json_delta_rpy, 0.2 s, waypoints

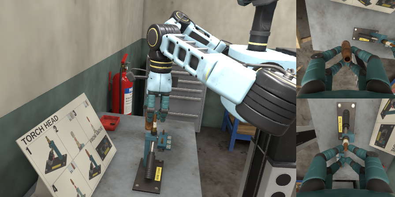R 391 8 233, 0 0 -100, 100 -10 0, 7, tips 18 -11 130, 19 12 130, -19 7 131, -19 -6 132. L 401 237 325, 1 0 -100, 0 -100 0, 16, tips 18 17 130, 19 -15 130, -19 -5 130, -19 5 130. Base. Camera 435 858 602, -1 -94 -34, -100 -1 7

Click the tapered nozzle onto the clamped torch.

{"right": {"position": {"x": -0.4, "y": -0.7, "z": 1.6}, "rotation": {"roll": 0.1, "pitch": 0.0, "yaw": 0.2}, "grip": 0.17, "thumb": {"thumb_x": 0.0, "thumb_y": -9.0, "thumb_z": 0.0}, "index": {"index_x": 0.0, "index_y": 8.0, "index_z": 0.0}, "middle": {"middle_x": 0.0, "middle_y": 12.0, "middle_z": -1.0}, "ring": {"ring_x": 0.0, "ring_y": -12.0, "ring_z": -1.0}}, "left": {"position": {"x": -0.3, "y": -0.5, "z": 0.5}, "grip": 0.01, "thumb": {"thumb_x": 0.1, "thumb_y": -27.9, "thumb_z": -14.9}, "index": {"index_x": -1.0, "index_y": 42.0, "index_z": -33.0}, "middle": {"middle_x": 0.0, "middle_y": 40.0, "middle_z": -36.6}, "ring": {"ring_x": 0.0, "ring_y": -40.0, "ring_z": -36.6}}, "base": {"forward": 0.2, "left": 0.1, "turn_left": 0.0}}
